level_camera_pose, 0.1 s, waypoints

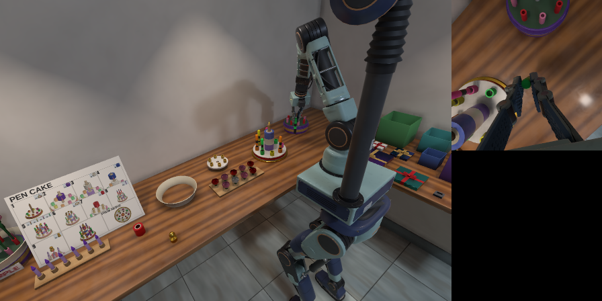R 360 594 1233, 0 95 31, 100 -1 5, 15. Base. Camera 773, -6 53 85, 99 11 0
R590649558500595531600499505015 B500500500

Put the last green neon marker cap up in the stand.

R571648555497595531599499513006 B500500499
